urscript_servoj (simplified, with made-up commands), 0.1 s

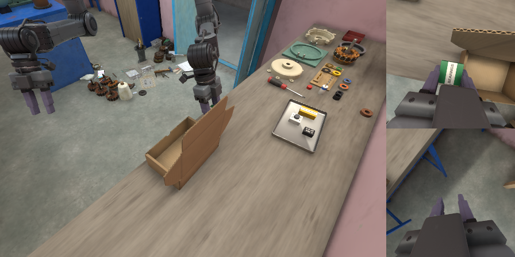R joints -3 -5 -1 113 -7 -82 -4, 501 -191 950, 46 9 -88, 20 -98 0, 36. L joints -10 13 5 113 -13 -94 68, 409 369 904, 17 26 -95, 83 -56 0, 50. Torso joints 535. Base. Camera 917 328 1409, -64 -3 -77, -8 100 2
right: servoj([-0.0475, -0.0791, -0.0225, 1.9678, -0.1182, -1.4376, -0.0770])
right: rq_move(156)
left: servoj([-0.1659, 0.2314, 0.0945, 1.9742, -0.2332, -1.6397, 1.1784])
left: rq_move(120)
set_torso([0.535])
set_base([0.000, 0.000, 0.0000])

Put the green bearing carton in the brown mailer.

right: servoj([-0.0469, -0.0811, -0.0202, 1.9674, -0.1195, -1.4382, -0.0787])
left: servoj([-0.0088, 0.2415, -0.0249, 1.8435, -0.2113, -1.6604, 1.2311])
left: rq_move(128)
set_base([0.000, 0.000, 0.0002])
